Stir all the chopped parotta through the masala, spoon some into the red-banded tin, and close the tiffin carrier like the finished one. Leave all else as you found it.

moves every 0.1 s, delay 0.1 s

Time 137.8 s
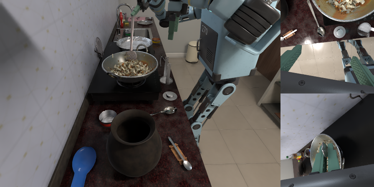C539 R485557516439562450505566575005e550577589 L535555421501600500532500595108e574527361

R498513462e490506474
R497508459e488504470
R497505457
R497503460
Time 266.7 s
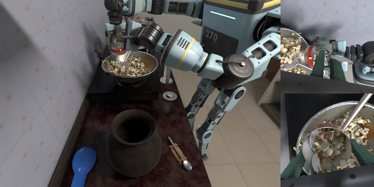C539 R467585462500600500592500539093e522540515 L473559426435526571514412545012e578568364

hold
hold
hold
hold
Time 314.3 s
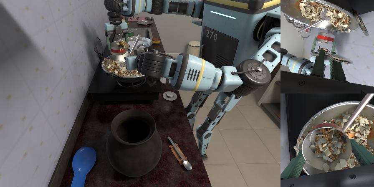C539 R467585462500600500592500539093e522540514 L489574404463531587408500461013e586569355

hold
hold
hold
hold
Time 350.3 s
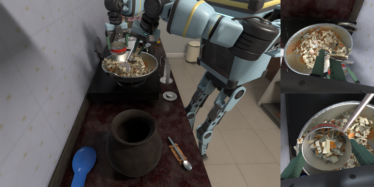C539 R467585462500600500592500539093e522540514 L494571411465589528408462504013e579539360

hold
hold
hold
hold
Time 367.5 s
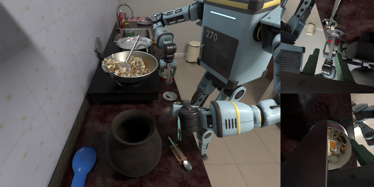C539 R546654492500600500600500502093e532574563 L550629389510547588401500512034e618582338

hold
hold
hold
hold
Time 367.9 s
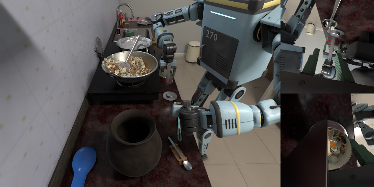C539 R546654492500600500600500502093e532574563 L550630389510547588401500512034e618583338

hold
hold
hold
hold
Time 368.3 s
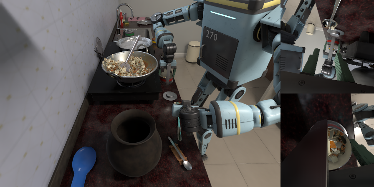C539 R546654492500600500600500502093e532574563 L550630389510547588401500512034e618583338

hold
R500502501
R500500501500500500517
hold
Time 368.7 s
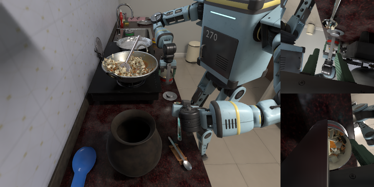C539 R546654492500600500600500502093e532574563 L550630389510547588401500512034e618583338

hold
hold
R500499500
R500493500
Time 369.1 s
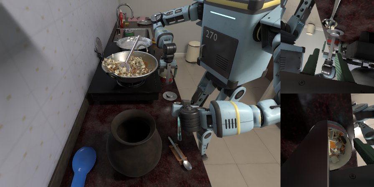C539 R546654492500600500600500502110e532574563 L550629389510547588401500512034e618583338

R500484500
R501473500
R501465500
R500459499e496478502
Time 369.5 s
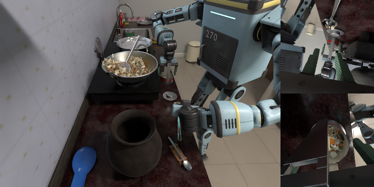C539 R546647492500600500600500501110e532571565 L550630389510547588401500512034e618583338

R500456498e495476501
R500456494e494477496
R501458489
R501461486
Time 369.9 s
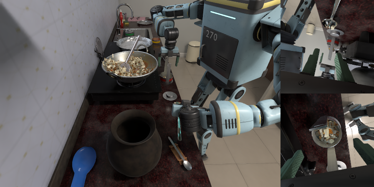C539 R546628491500600499600500501110e530561565 L550630389510547588401500512034e618583338

R500466486
R500475489
R500483493
R500492497
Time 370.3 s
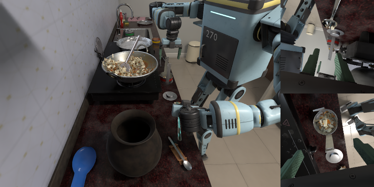C539 R547613485500600500600500502110e526555559 L550630389510547588401500512034e618582338

hold
hold
hold
R500500500
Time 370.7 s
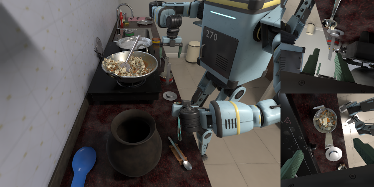C539 R546611484500600500600500502110e526553559 L550630389510547588401500512034e618582338

hold
hold
hold
hold
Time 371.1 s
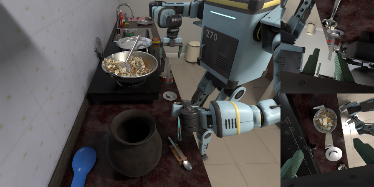C539 R546611484500600500600500502110e526553559 L550630389510547588401500512034e618582338

hold
hold
hold
hold
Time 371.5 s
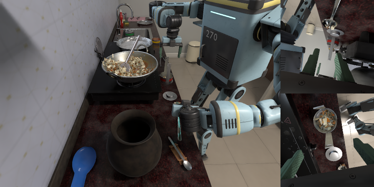C539 R546611484500600500600500502110e526553559 L550630389510547588401500512034e618582338

hold
hold
hold
hold
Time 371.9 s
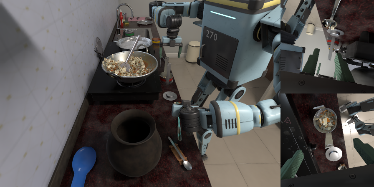C539 R546611484500600500600500502110e526553559 L550630389510547588401500512034e618582338

hold
hold
hold
hold
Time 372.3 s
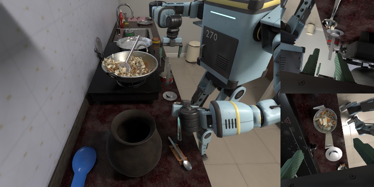C539 R546611484500600500600500502110e526553559 L550630389510547588401500512034e618582338

hold
hold
hold
L500501502497500500500
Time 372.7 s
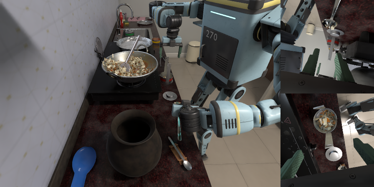C539 R546611484500600500600500502110e526553559 L550630389510547588401500512034e618582338

L500502503493500501503
L500503504488500502500
L501504505484500502500
L501505507482500503500
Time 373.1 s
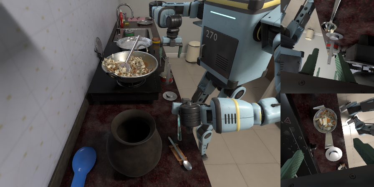C539 R546611484500600500600500502110e526553559 L550630390510556582401500512037e618580337

L501505507480500503500
L501505507479500503500
L500505507478500503503
L501504507479499503500
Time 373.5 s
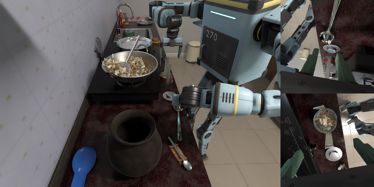C539 R546611484500600500600500502110e526553559 L551633393507578562401500512037e618575335

L501503506479499503500
L500503506480500502500
L500503506480500502503
L501503506479500503500
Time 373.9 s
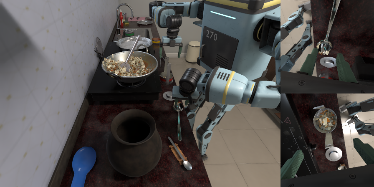C539 R547611484500600500600500502110e526553559 L551635396504594534401500511040e612572336

L501503506479500503500
L501502506479500503500
L501501506478500502503
L500501506479500502500e469495521
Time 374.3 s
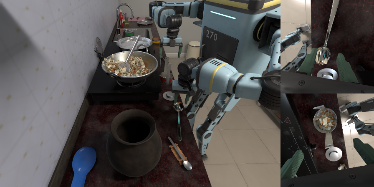C539 R547611484500600500600500502110e526553559 L551636399500600503401500511043e602570341

L500501505480500503500
L501500505479500503500
L501499506479500503500
L501499507479500502500e468493533
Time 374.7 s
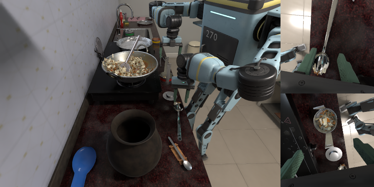C539 R546611484500600500600500502110e526553559 L552636401497596471401500511046e589569351

L501500507479499502503e466485538
L501503506481500502500e471486538
L501507505485500502500e478492534
L501513503491500501500e486495525
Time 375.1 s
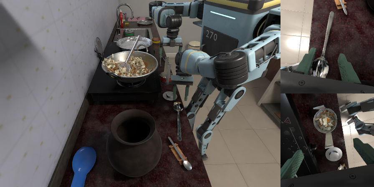C539 R546611484500600500600500502110e526553559 L552637404494582442401500511049e575565367

L501516501e492496516
L500510500e496497507
L500504500500500500500
hold
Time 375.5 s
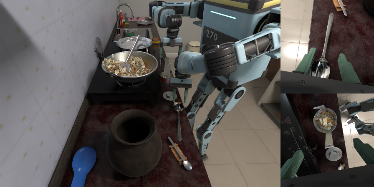C539 R546611484500600500600500502110e526553559 L552642405493576436401500510049e571563375

L500499500
hold
hold
hold
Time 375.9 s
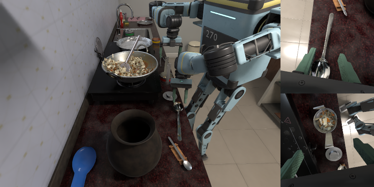C539 R547611484500600500600500502110e526554559 L552642405493576436401500510049e571563375

hold
hold
hold
hold
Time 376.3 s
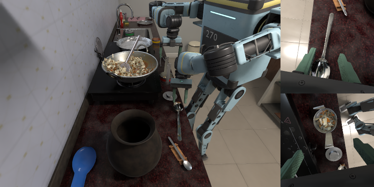C539 R546611484500600500600500502110e526554559 L552642405493576436401500510049e571563375

hold
hold
hold
hold
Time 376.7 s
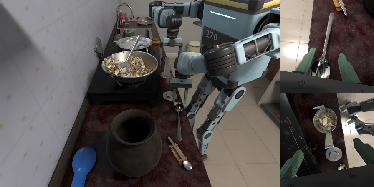C539 R546611484500600500600500502110e526554559 L552642405493576436401500510049e571563375

hold
hold
hold
hold
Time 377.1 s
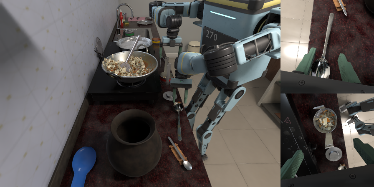C539 R546611484500600500600500502110e526554559 L552642405493576436401500510049e571563375

hold
hold
hold
hold
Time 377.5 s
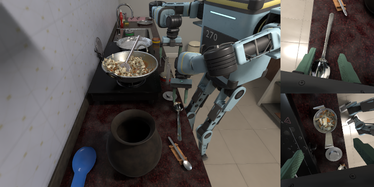C539 R546611484500600500600500502110e526554559 L552642405493576436401500510049e571563375

hold
hold
L500506497
L500513494500501500500
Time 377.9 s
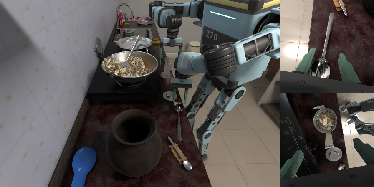C539 R546611484500600500600500502110e526554559 L552642405493576436401500510049e571563375

L500521490
L501526487501502500494
L500525489
L500521493500501500482
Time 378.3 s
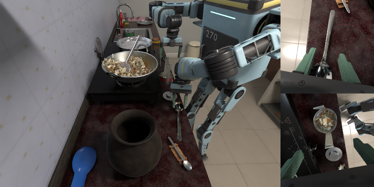C539 R546611484500600500600500502110e526554559 L552650401492577436401500512048e572567373

L500517497
L501515500500501500490
L500513500
L500511500
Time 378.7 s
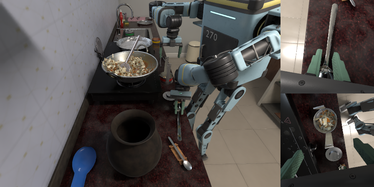C539 R546611484500600500600500502110e526554559 L552658399492576436401500513020e573572374

L500507500
L500504500501500500500
hold
hold
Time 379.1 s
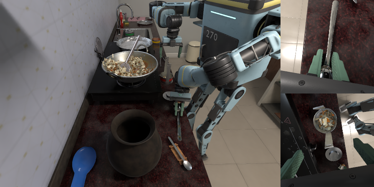C539 R547611484500600500600500502110e526553559 L552661399491576436401500513020e573573375

hold
hold
hold
hold
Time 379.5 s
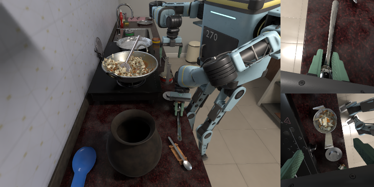C539 R547611484500600500600500502110e526554559 L552661399491576436401500513020e573573375

hold
hold
hold
L500502500
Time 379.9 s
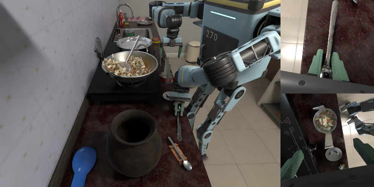C539 R547611484500600500600500502110e526554559 L552661399491576436401500513020e573573375

L500501500501500500480
hold
hold
L500501500
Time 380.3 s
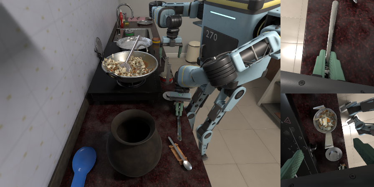C539 R547611484500600500600500502110e526554559 L552661399491576436401500513009e573573375

hold
hold
hold
hold
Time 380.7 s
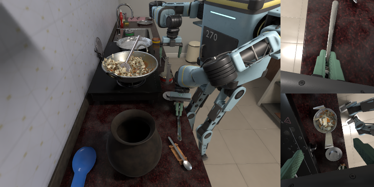C539 R547611484500600500600500502110e526554559 L552661399491576436401500513008e573573375

hold
hold
hold
hold
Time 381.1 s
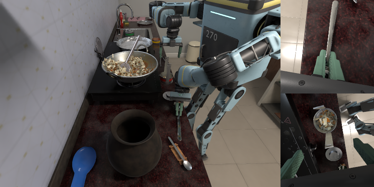C539 R547611484500600500600500502110e526554559 L552661399491576436401500513008e573573375

hold
hold
hold
hold
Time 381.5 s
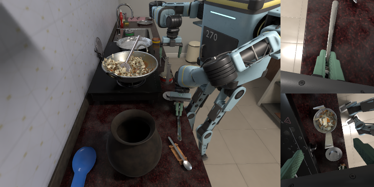C539 R547611484500600500600500502110e526554559 L552661399491576436401500514008e573573375

hold
hold
hold
hold
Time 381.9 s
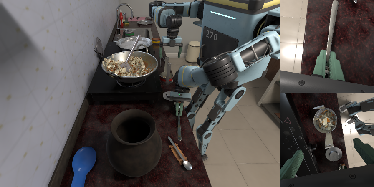C539 R547611484500600500600500502110e526554559 L552661399491576436401500514008e573573375

hold
hold
hold
hold
